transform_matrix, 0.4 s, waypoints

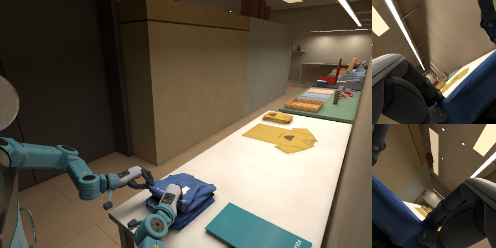R 591 7 907, 57 43 -71, 56 43 71, 2, tips 16 34 124, 22 50 126, 8 51 126. L 543 146 907, 71 1 -71, -71 -2 -71, 2, tips 11 -34 124, 21 -49 125, 3 -52 128. Base. Camera 291 -538 1413, 49 80 -34, 85 -53 -1
right matrix: -0.603 0.562 0.566 0.591 0.798 0.427 0.426 0.007 -0.003 0.708 -0.706 0.907; gripper: 0.002; thumb: 0.016 0.034 0.124; index: 0.022 0.050 0.126; middle: 0.008 0.051 0.126
left matrix: 0.021 -0.706 0.708 0.543 -1.000 -0.016 0.014 0.146 0.002 -0.708 -0.706 0.907; gripper: 0.002; thumb: 0.011 -0.034 0.124; index: 0.021 -0.049 0.125; middle: 0.003 -0.052 0.128
base: 0.000 0.000 0.000

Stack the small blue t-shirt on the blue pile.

right matrix: -0.604 0.547 0.580 0.584 0.797 0.415 0.438 0.003 -0.001 0.727 -0.687 0.895; gripper: 0.000; thumb: 0.019 0.065 0.110; index: 0.018 0.027 0.114; middle: 0.005 0.039 0.119
left matrix: 0.013 -0.689 0.724 0.536 -1.000 -0.008 0.010 0.143 -0.001 -0.724 -0.690 0.895; gripper: 0.000; thumb: 0.019 -0.069 0.108; index: 0.018 -0.026 0.113; middle: 0.005 -0.036 0.119
